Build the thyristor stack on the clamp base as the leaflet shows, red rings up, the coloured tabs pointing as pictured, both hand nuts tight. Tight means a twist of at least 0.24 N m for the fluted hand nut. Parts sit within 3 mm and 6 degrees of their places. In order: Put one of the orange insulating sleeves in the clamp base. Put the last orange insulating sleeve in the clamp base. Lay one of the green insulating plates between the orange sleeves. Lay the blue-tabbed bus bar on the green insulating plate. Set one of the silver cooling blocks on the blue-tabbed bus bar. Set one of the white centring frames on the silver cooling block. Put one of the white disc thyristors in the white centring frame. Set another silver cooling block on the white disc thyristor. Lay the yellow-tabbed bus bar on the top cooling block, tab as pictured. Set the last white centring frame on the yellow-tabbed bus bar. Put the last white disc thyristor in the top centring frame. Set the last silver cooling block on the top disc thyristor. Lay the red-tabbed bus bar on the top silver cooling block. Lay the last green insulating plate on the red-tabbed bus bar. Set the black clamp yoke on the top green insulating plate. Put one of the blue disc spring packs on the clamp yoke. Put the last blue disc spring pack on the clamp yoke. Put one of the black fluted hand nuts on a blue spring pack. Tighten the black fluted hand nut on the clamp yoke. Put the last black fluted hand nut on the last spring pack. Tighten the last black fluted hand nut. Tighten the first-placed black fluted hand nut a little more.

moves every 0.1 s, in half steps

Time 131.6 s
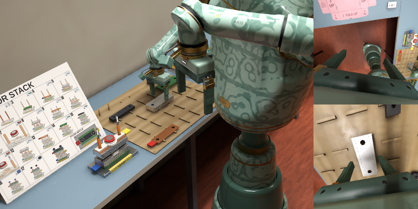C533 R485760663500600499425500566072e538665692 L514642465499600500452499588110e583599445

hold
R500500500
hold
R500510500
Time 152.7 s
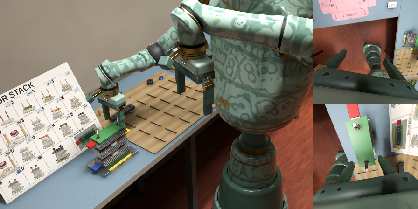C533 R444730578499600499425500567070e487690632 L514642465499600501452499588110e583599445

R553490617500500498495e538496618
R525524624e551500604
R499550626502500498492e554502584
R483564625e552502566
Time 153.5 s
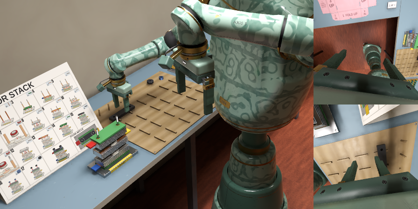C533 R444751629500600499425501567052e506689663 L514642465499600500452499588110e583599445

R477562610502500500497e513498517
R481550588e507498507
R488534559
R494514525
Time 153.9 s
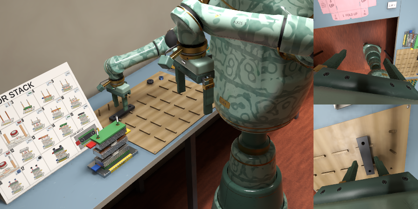C533 R440761645501600500425501567049e508689665 L514642465499600500452499588110e583599445

hold
R500498500
hold
R502510500
R502530500
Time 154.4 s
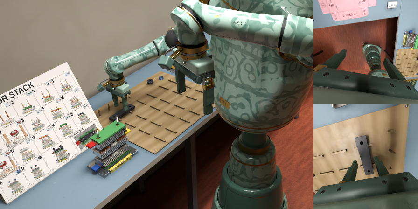C533 R440762645500600500425500567049e508689665 L514642465499600500452499588110e583599445

R502540500500500502496
R502532500
R502520502
R500508500
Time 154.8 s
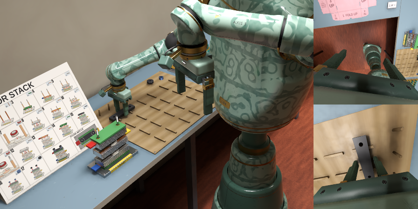C533 R441769646500600500426500567045e508691662 L514642465499600500452499588110e583599445

R500502500500500500460
R500498500500502500460
R500498500500502500490
R500498500500500500490
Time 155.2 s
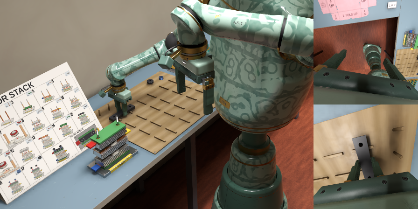C533 R441769646500600500426500567032e508692662 L514642465499600500452499588110e583599445

R500480486500500500490
R499450459
R498422431
R496410404
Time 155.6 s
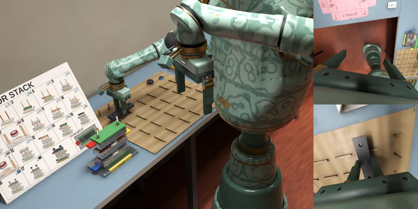C533 R440760638500600500426499567032e507691663 L513642465499600500452499588110e583599445

R496410392
R495414388
R495414388
R497414388e451496445
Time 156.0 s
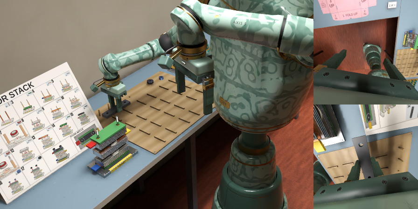C533 R439743615500600501426499567032e499690656 L514642465499600500452499588110e583599445

R497412386e448492436
R495412386
R494418383
R495432377
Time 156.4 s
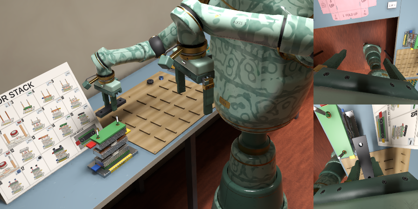C533 R438725591500600500426500567032e487686642 L514642465499600500452499588110e583599445

R496460382
R497492390e484502402
R500508417498498502500e499510421
R501506462e502506464
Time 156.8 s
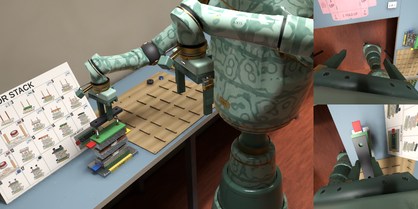C533 R437722570500600500426500567032e482685623 L514642465499600500452499588110e583599445

Re501500494
R501498504
hold
hold
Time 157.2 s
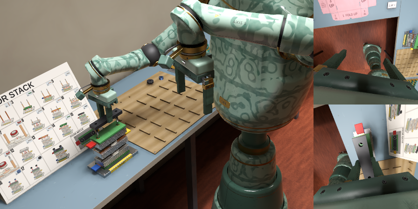C533 R437723568499600499425500566032e482685622 L514642465499600500452499588110e583599445

R500504500
R500512500
R500516500
R500514500
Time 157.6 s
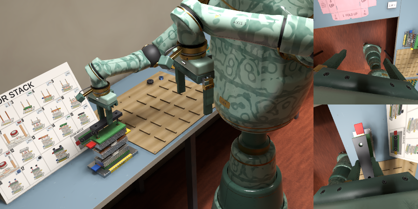C533 R437725567500600500425500567032e483686621 L514642465499600500452499588110e583599445

R502518500
R502522500
R502514500
hold
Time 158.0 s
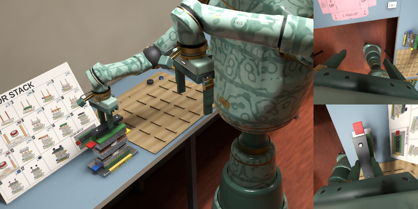C533 R437730567500600500425500566032e484688621 L514642465499600500452499588110e583599445

hold
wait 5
R502500500
R502506502
R502514500
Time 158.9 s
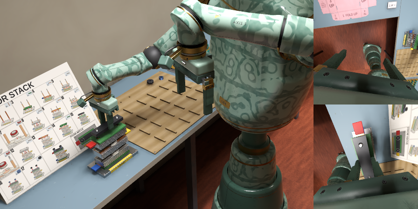C533 R437731567499600500425500567032e484688621 L514642465499600500452499588110e583599445

R500516500
R500516500
R502514500
R502508500
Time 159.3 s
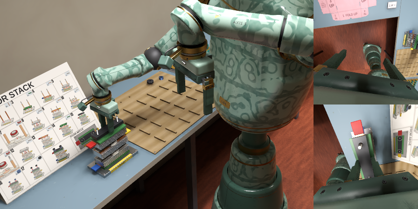C533 R436735567500600500425500567032e485689621 L514642465499600500452499588110e583599445

hold
hold
R500500500500500500514
hold
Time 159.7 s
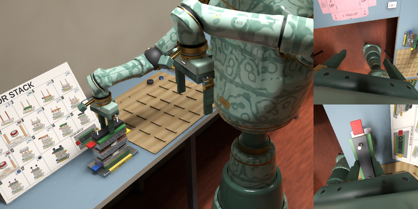C533 R436735567500600500425500567046e485689621 L514642465499600500452499588110e583599445

R502500500
hold
R505484505
R514454515
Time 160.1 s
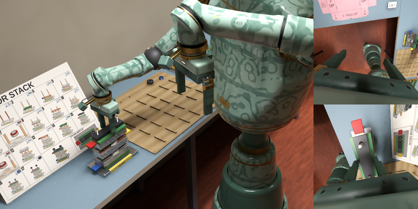C533 R437733568500600500425500567046e485689621 L514642465499600500452499588110e583599445

R534448538
R561470569
R581494593500500498500e537510614
R590504603e550506624
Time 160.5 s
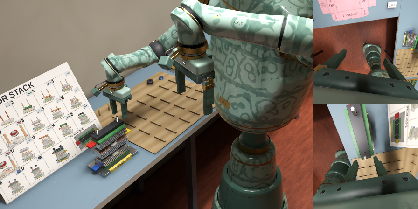C533 R450727583499600499425500567046e489689638 L514642465499600501452499588110e583599445

R591508605e558496624
R592510603e564484621
R592512601e576476615
R594518599e587472606
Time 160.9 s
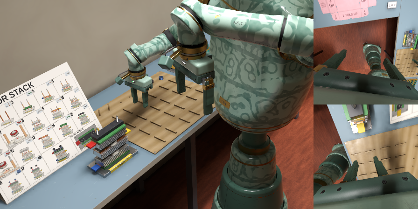C533 R470730604499600499425499567046e504687663 L514642465499600501452499588110e583599445

R595526596e599470598
R596534594500500498500e613470586
R596538590e630470571
R598540590500500498500e647470554
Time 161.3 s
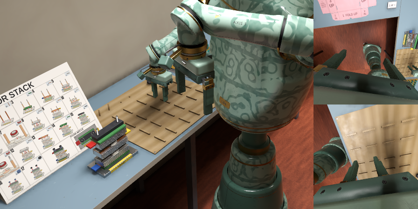C533 R490737622499600499425500567046e528681681 L514642465499600501452499588110e583599445

R596538590e656468535
R596540592e659458521
R594538589502500500497e660454501
R592538589e669468464
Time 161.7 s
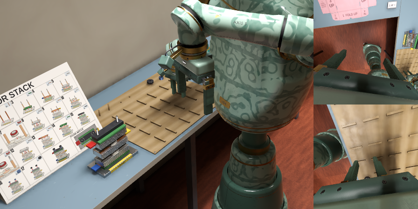C533 R510745641500600499425500567043e561673685 L514642465499600501452499588110e583599445

R592540589e677484425
R592540589e659492400
R592540589e631496389
R594540591e603500386
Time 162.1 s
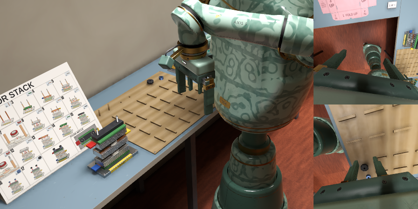C533 R530754660500600500425500567043e594670667 L514642465499600500452499588110e583599445

R592540589e574510391
R591542587e548522399
R580538575e526528417
R560528553e510524445
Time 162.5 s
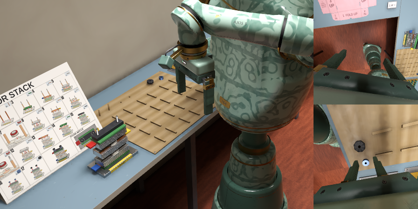C533 R549761677500600500425500567043e604673647 L514642465499600500452499588110e583599445

R535516530e501518470
R512508512
hold
hold
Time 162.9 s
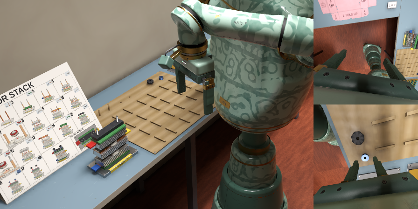C533 R552763680500600500426500567043e605676643 L514642465499600500452499588110e583599445

hold
hold
hold
R498502500
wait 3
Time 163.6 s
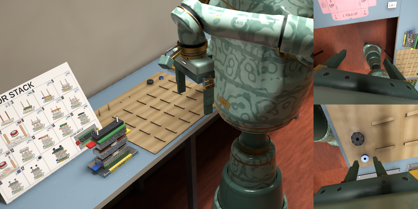C533 R551763680500600500426500567043e604676643 L514642465499600500452499588110e583599445

R502520498
R504538499500500502495
R504540499
R502528500
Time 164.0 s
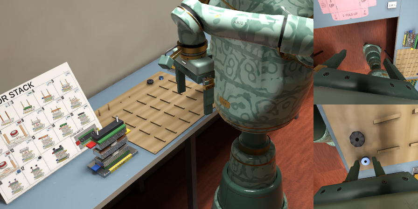C533 R552769679499600500426500567038e603679642 L514642465499600500452499588110e583599445

hold
R500504500
hold
R500500500500500500462
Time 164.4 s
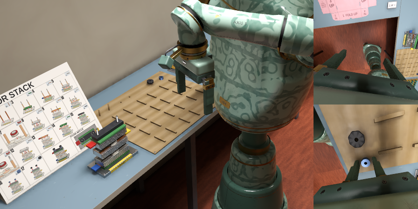C533 R552771679499600500426500567038e602680642 L514642465499600500452499588110e583599445

hold
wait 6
R502498500
hold
hold
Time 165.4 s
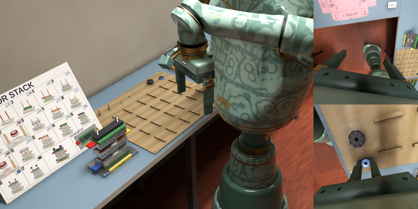C533 R552771679499600500426500567023e602679642 L514642465499600500452499588110e583599445

hold
R493466493
R481436480e517478497
R455430454e509490493
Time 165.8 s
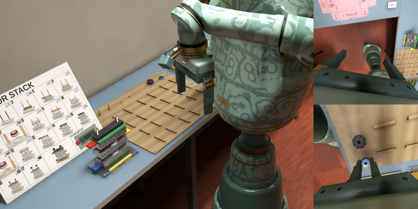C533 R550762677500600500426500567023e604677642 L514642465499600500452499588110e583599445

R429442429e495510495
R415448414e480526499
R412452412e469538503
R410454409e456550507
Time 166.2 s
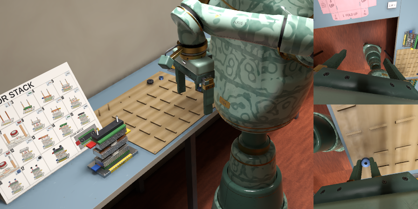C533 R531752659500600500426500567023e601681641 L514642465499600500452499588110e583599445

R412456410e444558509
R410456409e425568509
R409456413e410574505
R406456411e391578497
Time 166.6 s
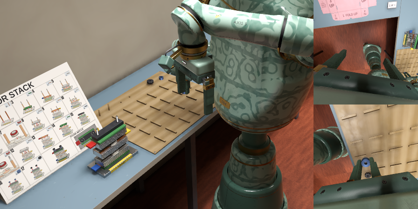C533 R514743642499600500425500567023e587695642 L514642465499600500452499588110e583599445

R407458413e374566511
R410460411e353538562
R416462410e326502612
R420462411498500498500e294468621
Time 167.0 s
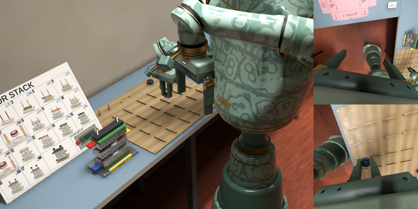C533 R492734621499600501425499566023e556704654 L514642465499600500452499588110e583599445

R420464413e278444590
R417464415e290432541
R415464414498502498500e319438493
R413464414e354458453
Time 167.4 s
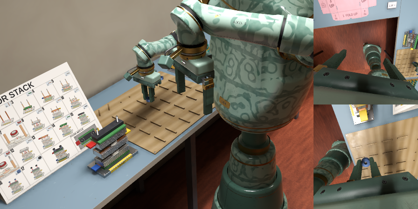C533 R474726603500600501425499566023e512691665 L514642465499600500452499588110e583599445

R412466412e382470429
R410468409e401474416
R410468407e414472410
R411472405e428476402
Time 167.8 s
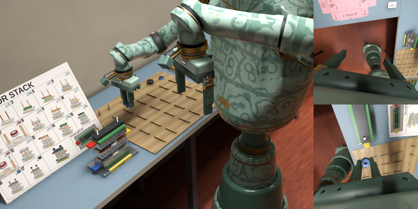C533 R454719584500600500425500566023e489685649 L514642465499600500452499588110e583599445

R409476405e444482391
R407484403498500502500e460490377
R411492405e473490372
R422500413e484484380
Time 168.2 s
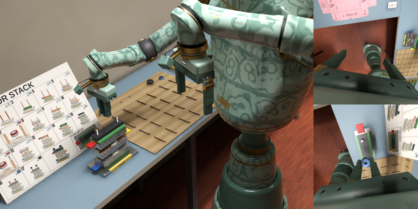C533 R435717565501600500425501566023e478681624 L514642465499600500452499588110e583599445

R435504430
R463504457
hold
hold
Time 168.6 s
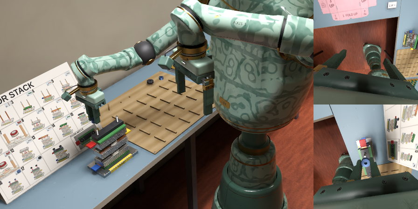C533 R428717558500600500425500566023e476677610 L514642465499600500452499588110e583599445

hold
hold
hold
R500500498
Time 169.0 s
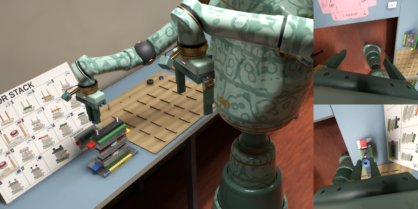C533 R428717558500600499425501566023e477677610 L514642465499600500452499588110e583599445

R500500498
hold
hold
hold
R502518500
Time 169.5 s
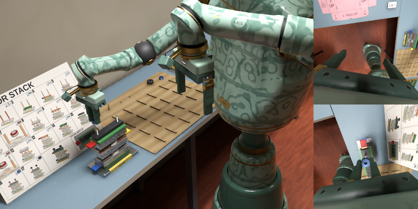C533 R428718558500600499425501566023e477677610 L514642465499600500452499588110e583599445

R502536500
R502536500500502502500
R502528500
R502520500
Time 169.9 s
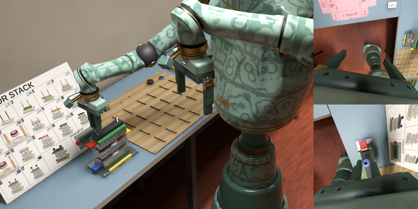C533 R428725558500600499426500567023e478679610 L514642465499600500452499588110e583599445

R500514500
R500508500
hold
hold
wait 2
